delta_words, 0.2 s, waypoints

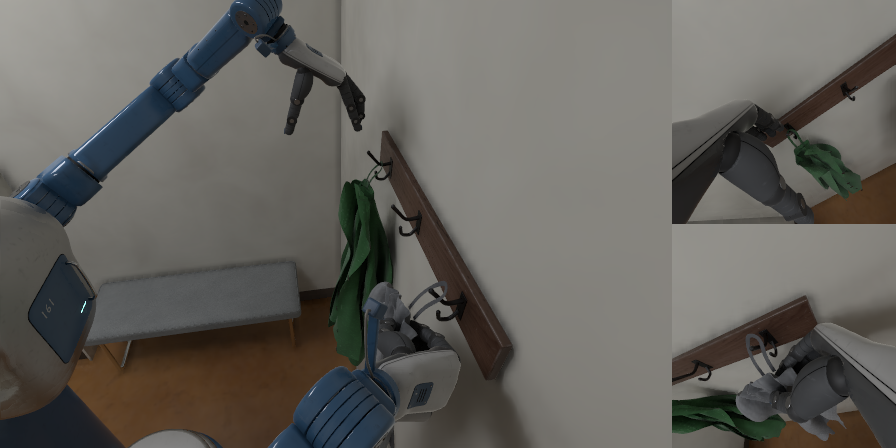R 112 558 379, -7 51 86, 95 30 -10, 20, tips 22 43 176, 29 82 178, 5 86 177, -18 89 171, -39 87 155. L -32 401 842, 0 100 0, -99 0 -16, 136, tips 21 15 175, 30 -148 177, 6 -149 178, -18 -150 173, -40 -147 146. Camera 2191, 0 64 76, 100 1 0

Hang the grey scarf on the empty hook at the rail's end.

R right 6 down 19 cw 1 close 15t498527491i500484494m501492497r500500500l500499500 L left 3 up 1 tipaway 0
